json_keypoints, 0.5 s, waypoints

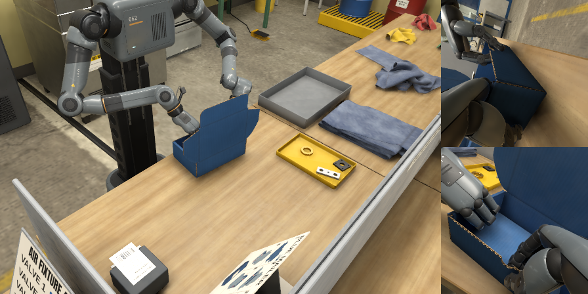R 434 -26 875, -5 25 -97, 99 11 -2, 0, tips 17 39 123, 24 54 124, 6 51 124, -13 49 121. L 515 114 848, 53 -10 -84, 11 99 -5, 9, tips 17 -44 121, 26 -70 124, 6 -71 124, -15 -71 121. Base. Camera 1296 -775 1804, -52 55 -65, 69 72 5
{"right": {"points": [439.6, -56.2, 990.8, 423.6, -27.4, 875.0, 443.5, -25.3, 874.5], "thumb": [17.0, 38.9, 122.8], "index": [24.1, 53.6, 123.8], "middle": [5.6, 51.4, 123.7], "ring": [-12.7, 49.0, 120.9]}, "left": {"points": [450.4, 125.6, 948.5, 516.2, 128.4, 847.1, 512.9, 99.1, 848.5], "thumb": [16.8, -44.4, 120.7], "index": [25.6, -69.9, 123.9], "middle": [5.6, -70.8, 123.8], "ring": [-14.8, -71.3, 120.6]}, "base": [0.0, 0.0, 0.000]}

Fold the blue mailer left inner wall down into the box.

{"right": {"points": [439.6, -58.6, 983.9, 422.1, -30.6, 868.1, 442.3, -28.5, 867.4], "thumb": [18.8, 64.3, 110.9], "index": [23.2, 35.5, 115.0], "middle": [5.6, 45.7, 121.3], "ring": [-12.8, 48.3, 120.7]}, "left": {"points": [477.5, 112.9, 1025.9, 500.2, 147.7, 907.4, 502.3, 73.6, 909.3], "thumb": [16.7, -12.4, 122.6], "index": [26.6, -82.5, 124.7], "middle": [5.6, -83.0, 124.0], "ring": [-15.9, -82.8, 120.7]}, "base": [-0.1, -0.2, 0.000]}
